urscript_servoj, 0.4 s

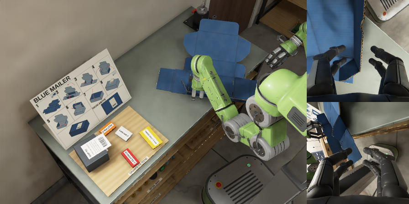R joints 42 -20 93 11 108 -156 122, 399 -282 73, 3 77 -64, 2 -64 -77, 26, tips 18 -21 147, 18 21 146, -18 21 147, -18 -21 147. L joints -1 -25 66 76 67 -147 22, 458 155 73, 8 -13 -99, -74 66 -15, 60, tips 18 38 147, 18 -38 147, -18 -38 147, -18 38 147. Torso joints 732. Base. Camera -193 823 1338, 47 -29 -83, -53 -85 0
servoj([0.7249, -0.3408, 1.6305, 0.1967, 1.8799, -2.7173, 2.1361]) # right
rq_move(203) # right
set_thumb([0.018, -0.021, 0.147]) # right
set_index([0.018, 0.021, 0.146]) # right
set_middle([-0.018, 0.021, 0.147]) # right
set_ring([-0.018, -0.021, 0.147]) # right
servoj([-0.0255, -0.4316, 1.1558, 1.3273, 1.1753, -2.5673, 0.3889]) # left
rq_move(133) # left
set_thumb([0.018, 0.038, 0.147]) # left
set_index([0.018, -0.038, 0.147]) # left
set_middle([-0.018, -0.038, 0.147]) # left
set_ring([-0.018, 0.038, 0.147]) # left
set_torso([0.732])
set_base([0.000, 0.000, 0.0000])

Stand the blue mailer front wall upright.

servoj([0.7248, -0.3406, 1.6326, 0.1940, 1.8802, -2.7173, 2.1363]) # right
set_index([0.018, 0.021, 0.147]) # right
servoj([-0.0552, -0.4245, 1.0815, 1.3836, 1.0823, -2.5008, 0.3450]) # left
rq_move(172) # left
set_thumb([0.018, 0.028, 0.145]) # left
set_index([0.018, -0.023, 0.145]) # left
set_middle([-0.018, -0.024, 0.145]) # left
set_ring([-0.018, 0.023, 0.145]) # left
set_base([0.000, 0.000, -0.0001])
